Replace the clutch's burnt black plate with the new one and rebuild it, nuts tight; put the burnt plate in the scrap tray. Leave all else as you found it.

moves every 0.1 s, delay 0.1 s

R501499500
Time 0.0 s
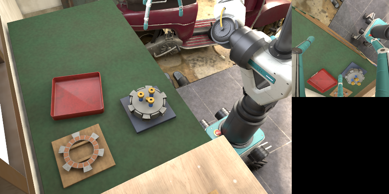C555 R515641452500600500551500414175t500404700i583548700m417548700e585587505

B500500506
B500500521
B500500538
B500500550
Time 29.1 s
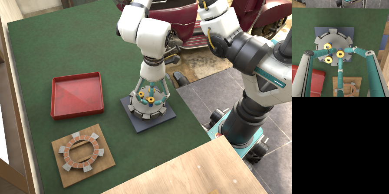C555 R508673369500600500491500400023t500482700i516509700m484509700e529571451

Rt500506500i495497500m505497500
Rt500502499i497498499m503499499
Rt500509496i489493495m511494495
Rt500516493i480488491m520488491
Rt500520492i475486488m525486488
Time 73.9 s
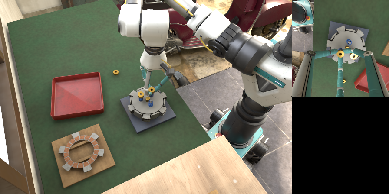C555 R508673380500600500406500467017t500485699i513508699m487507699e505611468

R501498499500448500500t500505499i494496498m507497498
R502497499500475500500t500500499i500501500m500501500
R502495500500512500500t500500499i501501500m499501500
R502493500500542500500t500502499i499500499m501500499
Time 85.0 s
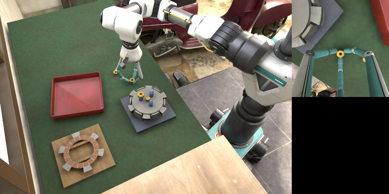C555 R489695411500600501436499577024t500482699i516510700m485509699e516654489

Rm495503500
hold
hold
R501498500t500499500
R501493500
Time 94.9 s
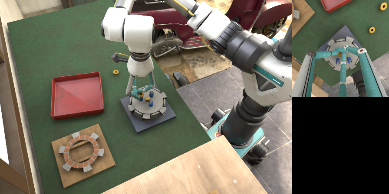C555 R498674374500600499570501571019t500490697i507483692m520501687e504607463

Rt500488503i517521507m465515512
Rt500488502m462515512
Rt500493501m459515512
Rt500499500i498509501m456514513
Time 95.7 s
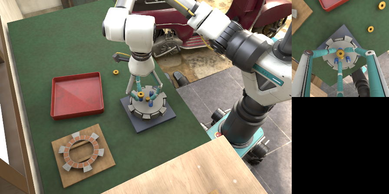C555 R499674375500600500570500571037t500478700i519511700m472514702e504607463

R499498501500499500500t500501500m506499498
Rt500505500i495497500m505498499
Rt500505500m505497500
R501498500500499500500t500505500i495497500m505497500
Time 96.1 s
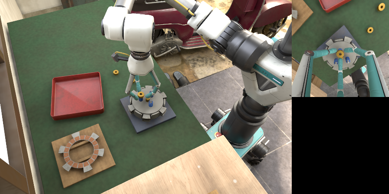C555 R498674375500600500570500572025t500482700i515509700m482511700e504607464

Rt500505500i495497500m505497500
Rt500500499i495497500m505497500
Rt500502499i498499499m502499499
Rt500510497i489494496m510494496
Rt500518494i481489491m519489492
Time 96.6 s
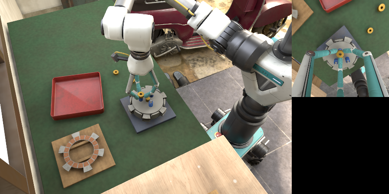C555 R498674375500600500569500572019t500484699i513507700m485508700e504607464

Rt500521492i475485488m525486489
R502499500
Rt500519493
R503499500
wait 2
R502498500500494500500
R502498500500489500500
R502499500500483500500
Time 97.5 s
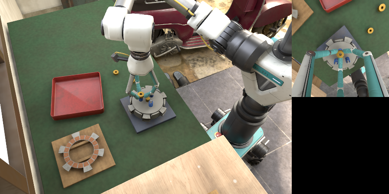C555 R498674375500600500567500574017t500485699i512507699m486508699e504607464

R502499500500479500500
R502499500500474500500
R502498500500471500500i478483489m526489489
R503498500500470500500i480481489m527491489
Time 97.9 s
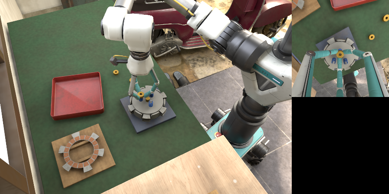C555 R498674375500600500546500589017t500485699i510509699m484506699e503607463

R502498500500472500500e497508501
R502499500500474500500
R502499500500475500500i476485489m524488490
R502498500500475500500
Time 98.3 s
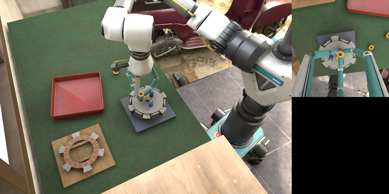C555 R498674375500600500515500599017t500485699i513506699m487509699e503609463

R501498500500472500500m522486490
R501498500500459500500
R501498500499443500500e496511501
R501498500499432500500
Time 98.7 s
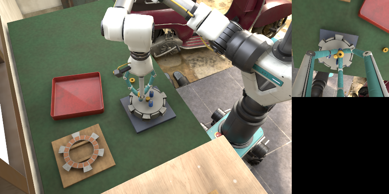C555 R498674375500600500476500597017t500485699i512507699m486508699e502610463

R501499500500427500500
R501498499500426500500e496508499
R501498499500425500500
R501498500500425500500
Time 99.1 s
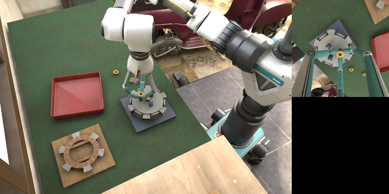C555 R498674375500600500411500545017t500485699i512507699m486508699e501612463

R501498500500425500500e496510500
R502498499500426501500
R501499500500426500500
R501498500500426500500
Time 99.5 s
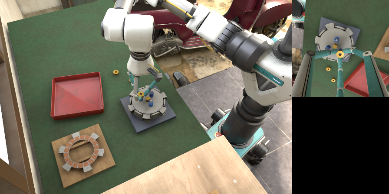C555 R498674375500600500409500460017t500485699i512506699m486508699e500614462

R501498500500429500500t500515495i482489492m518491493e497508499
R501498499500449500500t500505499i493496498m506497498
R501498499500475500500t500499500i500501500m499500500
R501496499500514500500t500499500i501501500m499500500
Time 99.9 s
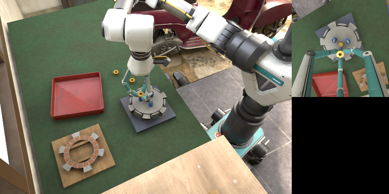C555 R498673375500600500460500409019t500484699i513507700m486508699e499616462

R501494500500545500500t500501500i499500500
R501491500500566500500t500501500i500500499e503495503
R502491500500573500500t500498500i502501500m497502500e502497502
R502493499500575500500t500495499i506503499m495503500
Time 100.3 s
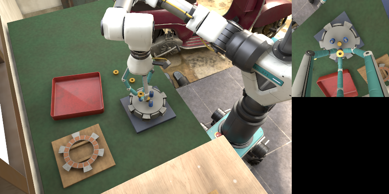C555 R498672375500600500420500440022t500482700i515508700m484508699e500614462

R502496500500575501500t500494499i506504500
R502497500500575501500t500497500i503502500m498501500
R502499500500576500500e503496502
R501499500500576500500
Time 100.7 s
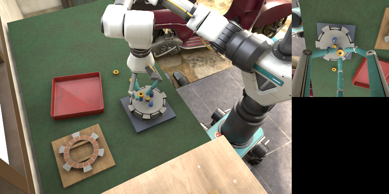C555 R498671375500600500403500524033t500477699i520511699m480511699e501611463

R501499500500576500500
R501498500500575500500e503496502
R502498500500575500500
R501499500500576500500
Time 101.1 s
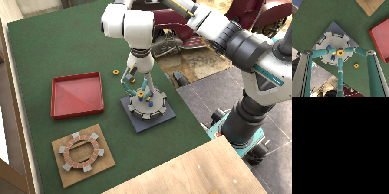C555 R498671375500600500458500591033t500477699i520511699m480511699e502608463

R501499500500576500500e503496502
R502499500500576500500
R502499500500575500500
R502499500501575500500e504492500
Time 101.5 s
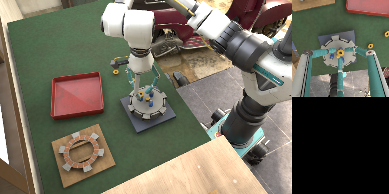C555 R498671375500600500545500589033t500477699i520511699m480511699e504606463

R502498500501576500500
R501499500501576500500e504493501
R501499500500576500500t500502500i499500500m502499500
R501500500500575500500t500504499i494497499m505497499e505493502
